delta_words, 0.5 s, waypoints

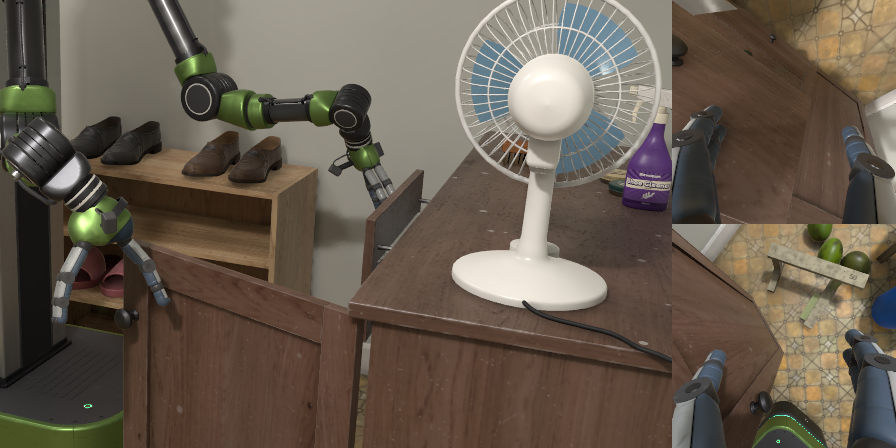R -286 499 1214, 20 94 -28, -87 4 -49, 126, tips 0 -75 146, 12 74 147, -12 74 147. L 141 521 1929, 45 88 -16, -15 25 96, 126, tips 0 75 145, 12 -74 147, -12 -72 147. Camera 1221, 2 28 96, 100 -7 0

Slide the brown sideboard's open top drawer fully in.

R left 1 L right 94 down 2 near 29 tipnear 1 ccw 1 tipright 4m500496499
